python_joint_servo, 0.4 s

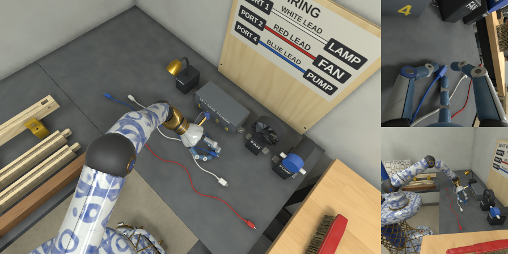R joints -26 63 1 74 119 -70 15, 633 63 21, 28 -77 -58, -72 -57 40, 28, tips 0 -22 146, 20 11 147, -19 11 147. Torso joints 542. Base. Camera 340 -65 826, 34 29 -90, 71 -70 4
arm.servo_j([-0.454, 1.108, 0.025, 1.289, 2.072, -1.213, 0.256])
arm.gripper.move(0.028)
arm.move_thumb(0.000, -0.022, 0.146)
arm.move_index(0.020, 0.011, 0.147)
arm.move_middle(-0.019, 0.011, 0.147)
torso.move(0.542)
base.move(0.000, 0.000, 0.000)

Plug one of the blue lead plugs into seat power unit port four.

arm.servo_j([-0.455, 1.110, 0.023, 1.300, 2.070, -1.208, 0.265])
arm.gripper.move(0.016)
arm.move_thumb(0.000, -0.014, 0.147)
arm.move_index(0.013, 0.007, 0.147)
arm.move_middle(-0.014, 0.008, 0.146)
